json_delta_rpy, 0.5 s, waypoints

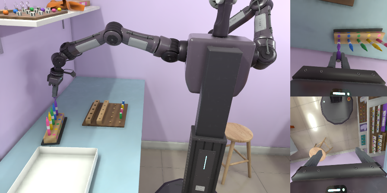R 375 -4 243, 0 0 -100, 0 100 0, 110. L 6 865 180, -4 20 -98, -98 -20 0, 14. Base. Camera -1087 207 730, 90 11 -42, 14 -99 5

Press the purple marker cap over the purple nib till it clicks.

{"right": {"position": {"x": 0.1, "y": 0.4, "z": 0.0}}, "left": {"position": {"x": 0.8, "y": -0.5, "z": -30.7}, "rotation": {"roll": 0.0, "pitch": 0.0, "yaw": 0.1}, "grip": 0.00}, "base": {"forward": 0.1, "left": 0.0, "turn_left": 0.0}}
